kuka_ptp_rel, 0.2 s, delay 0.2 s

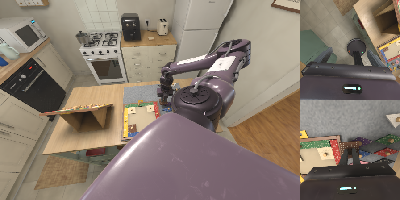R joints 69 102 -103 104 -57 -4 -40, 270 -531 85, 0 0 -100, -77 -64 0, 13. L joints 147 27 -137 90 -78 48 137, 511 222 452, 0 0 -100, 0 -100 0, 110. Torso joints 916. Base. Head -57 52. Camera 96 -65 720, 33 -51 -79, -84 -54 0

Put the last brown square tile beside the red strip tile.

R: PTP_REL {A1 -1.56, A2 -1.94, A3 -0.01, A4 7.26, A5 0.21, A6 -5.06, A7 7.69}
R: GRIP(7.7)
L: PTP_REL {A1 -0.04, A2 -0.05, A3 0.00, A4 -0.06, A5 0.00, A6 0.02, A7 -0.01}
